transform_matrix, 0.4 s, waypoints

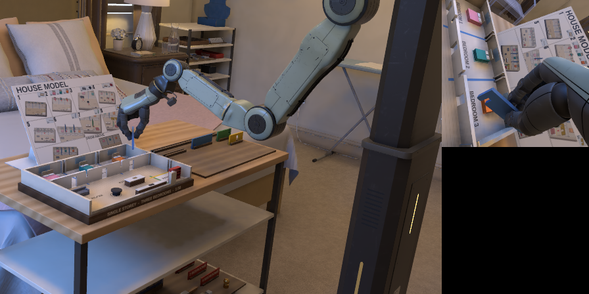R 725 105 127, 20 -17 -97, 70 71 1, 1, tips 19 46 149, 31 65 150, 9 67 149, -13 51 67. Base. Camera -541 1330 658, 57 -77 -30, -78 -61 10
matrix: -0.684 0.703 0.196 0.725 0.681 0.711 -0.173 0.105 -0.261 0.015 -0.965 0.127; gripper: 0.001; thumb: 0.019 0.046 0.149; index: 0.031 0.065 0.150; middle: 0.009 0.067 0.149; ring: -0.013 0.051 0.067
base: 0.000 0.000 0.000

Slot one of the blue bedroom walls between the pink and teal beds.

matrix: -0.906 0.344 0.246 0.722 0.341 0.938 -0.057 0.228 -0.251 0.032 -0.968 0.127; gripper: 0.000; thumb: 0.021 0.061 0.144; index: 0.029 0.057 0.147; middle: 0.008 0.060 0.146
